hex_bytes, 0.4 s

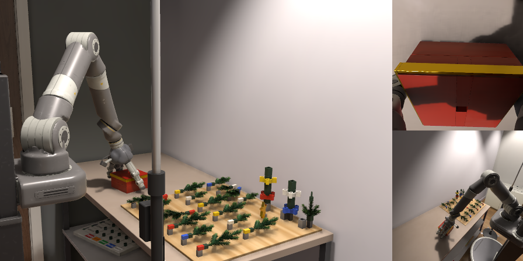R -286 637 1925, 25 94 23, -66 0 75, 152, tips 0 -90 177, 30 118 162, 0 90 178, -30 116 163. Base. Camera 1436, 0 21 98, 100 -1 0

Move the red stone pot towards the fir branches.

7E98007C68008008000008008708078008157EC8007FD7FE8008437C8800800800
